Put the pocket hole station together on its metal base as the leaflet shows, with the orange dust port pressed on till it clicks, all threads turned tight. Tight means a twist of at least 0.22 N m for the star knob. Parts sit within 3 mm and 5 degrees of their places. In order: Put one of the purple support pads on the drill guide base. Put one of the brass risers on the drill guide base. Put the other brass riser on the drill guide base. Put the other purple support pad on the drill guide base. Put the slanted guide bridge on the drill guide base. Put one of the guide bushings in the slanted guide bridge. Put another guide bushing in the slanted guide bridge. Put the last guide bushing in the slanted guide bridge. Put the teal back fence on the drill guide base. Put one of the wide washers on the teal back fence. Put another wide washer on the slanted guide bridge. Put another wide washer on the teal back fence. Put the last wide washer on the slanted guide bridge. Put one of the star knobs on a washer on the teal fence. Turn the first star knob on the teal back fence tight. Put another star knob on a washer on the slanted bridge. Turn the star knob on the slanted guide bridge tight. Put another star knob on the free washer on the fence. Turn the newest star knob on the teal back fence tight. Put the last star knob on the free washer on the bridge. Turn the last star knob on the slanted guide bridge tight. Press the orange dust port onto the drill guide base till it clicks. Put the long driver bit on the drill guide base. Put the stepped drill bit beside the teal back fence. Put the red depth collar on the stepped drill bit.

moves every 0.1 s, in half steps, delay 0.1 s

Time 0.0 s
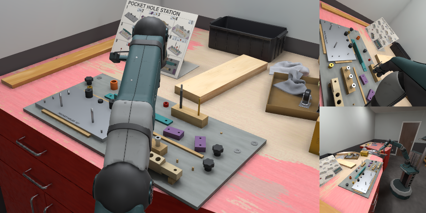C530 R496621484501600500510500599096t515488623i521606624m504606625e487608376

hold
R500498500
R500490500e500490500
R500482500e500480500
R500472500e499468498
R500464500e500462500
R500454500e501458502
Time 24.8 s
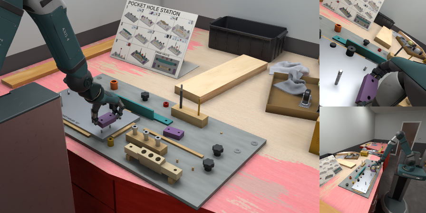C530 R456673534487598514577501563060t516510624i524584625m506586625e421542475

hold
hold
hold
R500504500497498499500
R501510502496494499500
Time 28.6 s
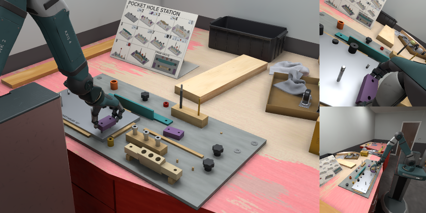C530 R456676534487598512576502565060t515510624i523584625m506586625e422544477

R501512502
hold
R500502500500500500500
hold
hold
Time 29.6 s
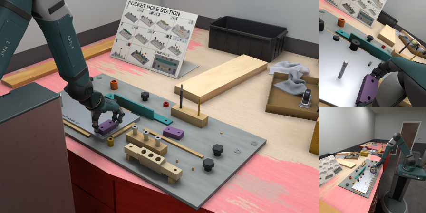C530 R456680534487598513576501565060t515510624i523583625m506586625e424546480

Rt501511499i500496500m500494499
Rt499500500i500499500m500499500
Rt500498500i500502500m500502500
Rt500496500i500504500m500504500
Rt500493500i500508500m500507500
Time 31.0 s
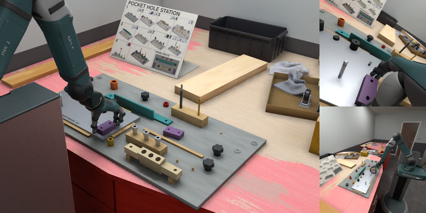C530 R456680534487598513576501565075t515502624i524591626m507592625e424546480

R500484500
R500480500
R500482500
hold
hold
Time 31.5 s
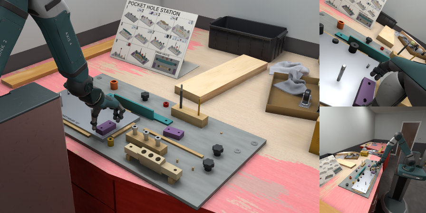C530 R456676534487598513576501565075t515502624i524591626m507591625e423544478

hold
R504488486497496497500t500507500i500495500m500494500
R508478468493492492500t500513500i500489500m500488500
R517482444488486485500i500489500m500488500
R522496427483482482500t500511500i500489500m500488500
R520512436484486484500t500501500i500499500m500499500
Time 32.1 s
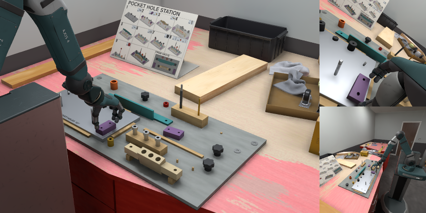C530 R458673528492599508573500569055t515512624i524582626m506582625e421541473

R515518457490490491500t501512499i500495499m500495499
R509516478t500502500i500495500m500496500
R506506492497498499500t500503500i500495500
Rt500504500i500497500m500497500
R500500500500500500500t501518496i499492498m500493498
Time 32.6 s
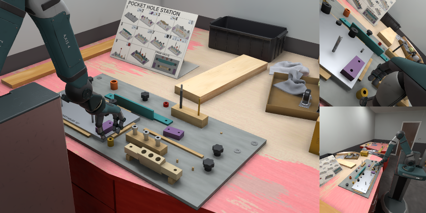C530 R461676518500600500567500574039t515520624i524574625m506574625e424541471

R500500500t500504500i500497500m500498500
R500502500t500495501i500501501m500502501
R500514500i501504501
R500526500
R500532500
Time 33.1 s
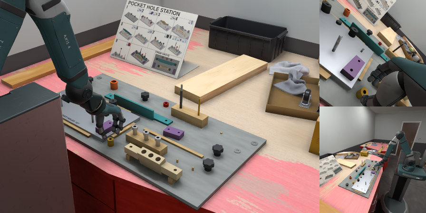C530 R461677518500600500567500574035t515523624i523572626m506573625e424542472

R500528500
R499518498
hold
hold
hold
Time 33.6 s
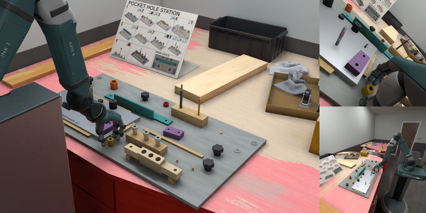C530 R461683518500600500567500574038t515520625i524573625m506574626e428546475

Rt500507500i500495500m500495500
hold
Rt500507500i500495500m500494500
Rt500506500i500495500m500494500
Rt500505500i500495500m500494500
Rt499505500i500495500m500494500
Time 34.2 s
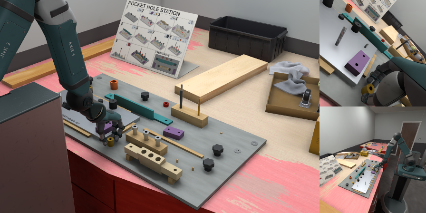C530 R461683518500600500567500574023t516529625i524567625m506566626e428546475

Rt499505500i500495500m500494500
Rt500501500i500495500m500494500
Ri500495500m500500499
R500500500t500507498i499498499m500497498
Rt501516495i499496498m500494497
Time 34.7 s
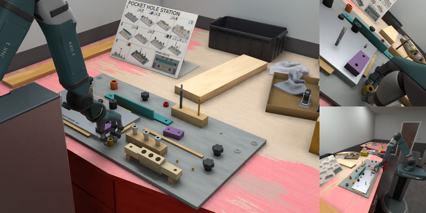C530 R461683518500600500567500574017t515530625i524560626m507562626e428545475

Rt502522493i498494497m499491496
Rt501516495i499494498m499492497
hold
Rm500491497
hold
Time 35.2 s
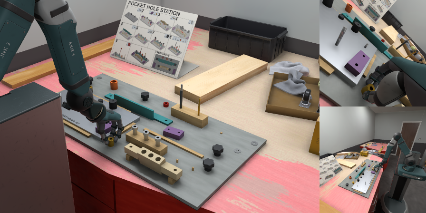C530 R461683518500600500567500574014t515533624i524561625m506562626e428546475

hold
R500482500
R499464503
R491442511500496500500
R481432525500492500500
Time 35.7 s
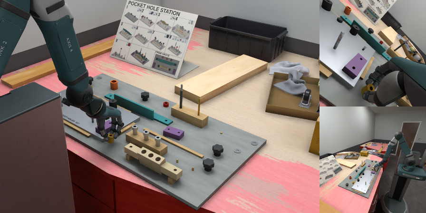C530 R461678519500600500567500574014t515533624i524561625m507562626e426543473

R467434547500486500500t501516495i499493498m499490496
R456446564500480500500t501518494i499492497m499489495
R450458576500478500500t501520493i498491497m499488495
R448468581500478500500
R447476579501480502500
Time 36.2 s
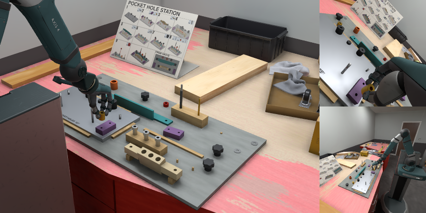C530 R452664532500600500555500584013t515533624i524560625m506562626e414536467

R449484573501482502500
R458494557500486500500
R471504538500490500500
R483506518
hold
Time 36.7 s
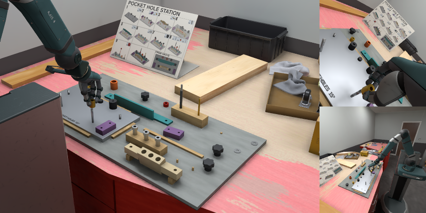C530 R443662546500600499544501590013t515533624i523560625m506562626e411538472

hold
hold
hold
hold
R498504501501492496500
R498510501501488491500
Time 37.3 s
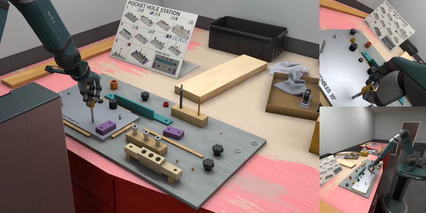C530 R442662547500600500543500590013t515533624i523560625m506562626e411538473

R498512501501490491500
R500510500
R499508498
R499506498
R498504501
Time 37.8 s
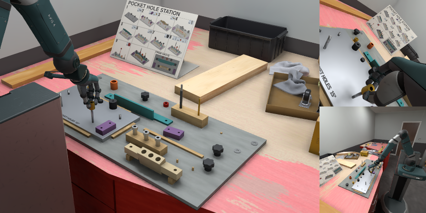C530 R442665547505600500538498592013t515533624i523560625m506561626e411539475

hold
R500500500
hold
R500502500
R500510500
R500522500
R500532500
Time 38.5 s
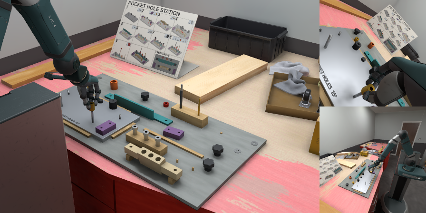C530 R442666547505600500538498592013t515533624i523560625m506561626e412540476

R500538500
R500540500
R500540500
R500534500
R500524500
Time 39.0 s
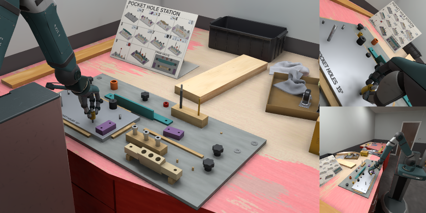C530 R442675547505600500538498592013t515533624i523560625m506561626e415545483

R500512500
hold
R500500500
hold
Rt500515495i499494498m500491496
Rt500505499i500498500m500497499
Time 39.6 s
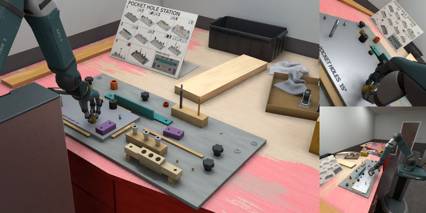C530 R442679547505600500538498592013t515533624i523560625m506561626e416547485

Rt500499500i500501500m500501500
Rt500497500i500503500m500503500
Rt500495500i500505500m500505500
Rt500490499i500511500m500510499
Ri500508500m500507499
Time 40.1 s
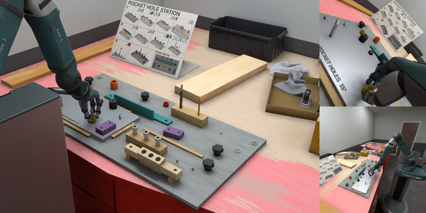C530 R442679547505600500538498592019t515530625i524563625m506565626e416547485

Rt500495500i500505500
hold
Rm500499500
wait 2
R500480500t500498500i500502500m500503500
R500458500
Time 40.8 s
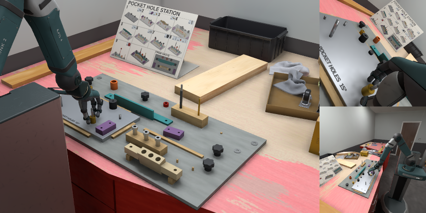C530 R442679547505600500538498592034t515522625i524571625m506571625e416547485

R500438500
R498434505498498501500
R491450537496490499500
R484472571494482496500
R481494598492476494500
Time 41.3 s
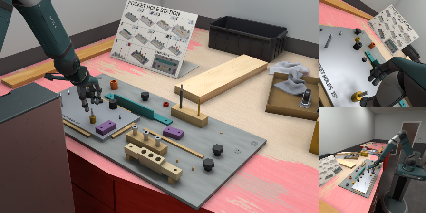C530 R442666549505600500536499593038t515520625i524573625m506574625e412540477

R478502609491474492500
R474508610491472492500
R474508610491474492500
R472508611494476494500
R472510611494476494500
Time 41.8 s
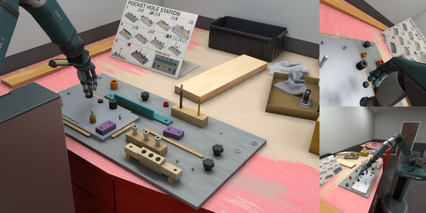C530 R437666576512599493514505599038t515520625i524573625m506574625e411549491

R474512608493476492500
R476516608493476492500
R476524603496478493500
R479534592496482493500
R484538565499488496500
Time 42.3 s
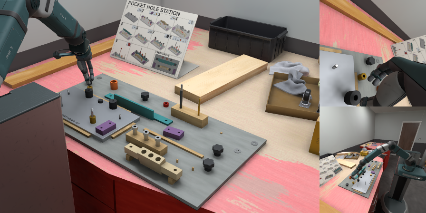C530 R431669603520597489493513599038t515520625i524573625m506574625e410568507

R490536537499492498500
R496522514
hold
hold
hold
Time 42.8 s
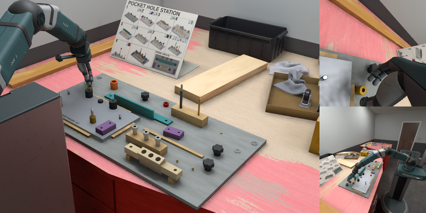C530 R429676612522597489487515598038t515520625i524573625m506574625e409580514

R499514498
R499528498
R499534498
R498528501502500499500
R498516501
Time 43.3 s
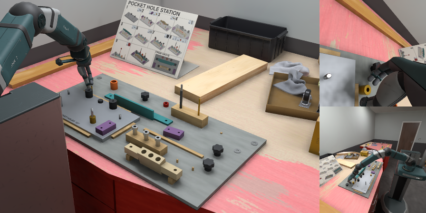C530 R429681612522597489487514598038t515520625i524573625m506574625e409582515

hold
R500500500
hold
Rt501506500i500495500m500496500
hold
Rt500506500m500496500
Rt500505500i500495500m500496500
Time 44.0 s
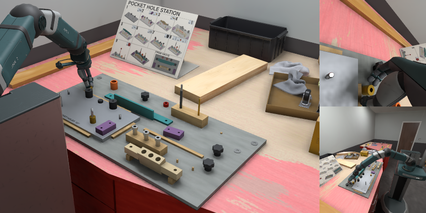C530 R429683612522597490487514598032t515524625i524570625m506571625e409583515

Rt500505500i500495500m500496500
Rt500505500i500495500m500496500
Rt500505500i500495500m500496500
Rt500505500i500495500m500496500
Rt500500499i500495500m500496500
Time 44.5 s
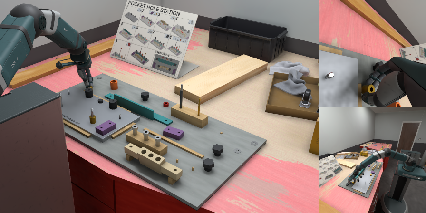C530 R429683612522597490487514598019t515531625i524563625m506566625e409583515

Ri500500499m500495500
Rt500506498i499498499m500499499
Rt501515496i499496498m500497498
Rt502521494i499492498m500495497
Rt501515496i499493498m500495498
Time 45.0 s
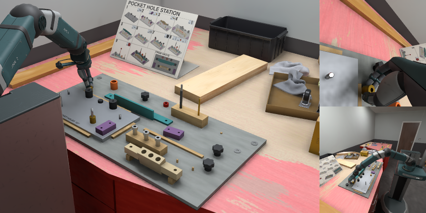C530 R429683612522597490487514598015t515532624i524561625m506563625e409583515

Rt501512497m500494498
hold
Rt502513496i499493498m499493497
hold
Rt502514495
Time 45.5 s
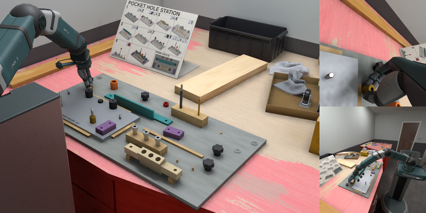C530 R429683612522597490487514598013t515534624i524560625m507563625e409583515

R500496500t502515495i498493497
R500480500i498492497
R499460496m500493497
R487442475500498500500t502515495
R472434448t502516494i499491497m500492497
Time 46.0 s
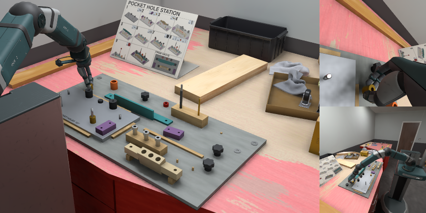C530 R429679612522597490487513598013t515534624i524560625m506563625e409580514

R458440428500496500500t502518494m500491497
R451452413500494500500i498491497
R447462408498494501500m500490496
R447468406498494501500
R447474408498492501500
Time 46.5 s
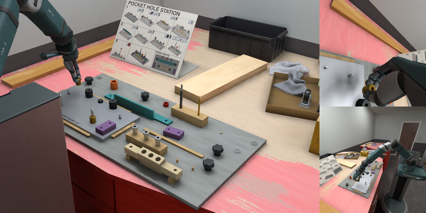C530 R419666594523597491483513598011t515536624i524559625m506564625e404558501

R451480411498492501500
R461492431498494501500
R473502452498496501500
R486506477
hold
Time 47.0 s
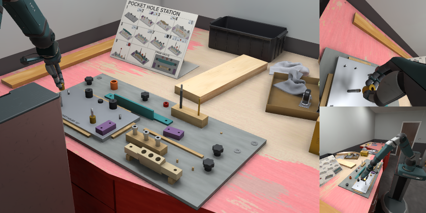C530 R408662575524597493478512597011t515535624i524559625m506564625e399546489

R498500501498500501500
hold
hold
R499500498506510506500
R499500496514518510500
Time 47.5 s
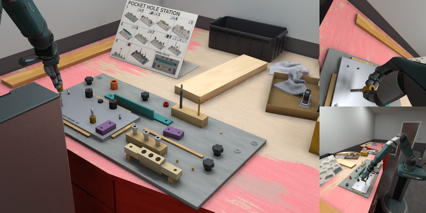C530 R408662574523597492478514597011t515535624i524559625m506564625e399546489

R501504496514520510500
R501508496509514508500
R499510498506508504500
R500508500
R500508500
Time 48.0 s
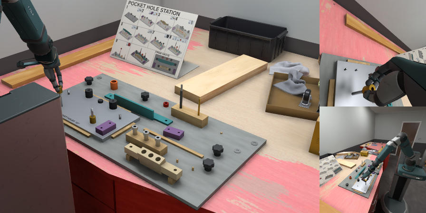C530 R407664574516599498490504599011t515535624i524559625m506564625e399545488

R502508499
R500504500
hold
hold
hold
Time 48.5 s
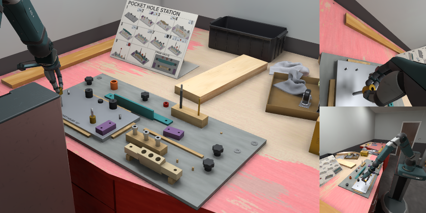C530 R407665574516599498490503599011t515535624i524559625m506564625e399546489

R500510500
R500524500
R500534500
R500538500t502516494m500489495
R500540500
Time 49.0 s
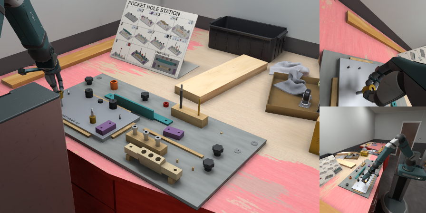C530 R407670574516599498490503599011t515535624i524559625m506564625e399548491

R500540500
R500534500
R500524500
R500512500
hold
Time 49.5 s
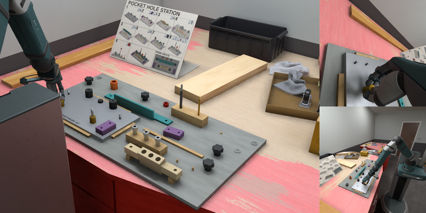C530 R407679574516599498490503599011t515535624i524559625m506564625e400553496

hold
Rt501512496i499494498m500492496
Rt500504499i500498499m500497499
Rt500499500i500501500m500501500
Rt500497500i500504500m500503500
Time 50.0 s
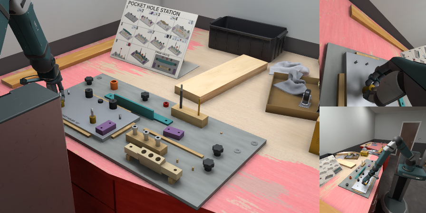C530 R407679574516599498490503599012t515534624i524559625m506564625e400553497

Rt500495500i500505500m500505500
Rt500489500i500511501m500509500
hold
Rt500494500m500502500
Rt500498500i500502500
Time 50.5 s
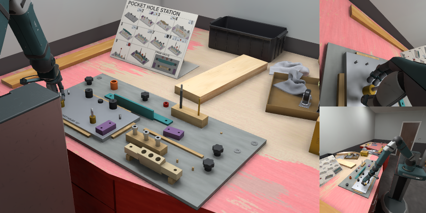C530 R407679574516599498490503599033t515524624i524570625m506573625e400553497

hold
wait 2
R500488500
R500472500
R499456498
R499448498
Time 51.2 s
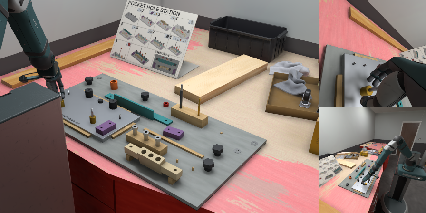C530 R407675574516599499490503599033t515523624i524571625m506571625e400551495

R500454500
R500466500
R500482500
R500492500
hold
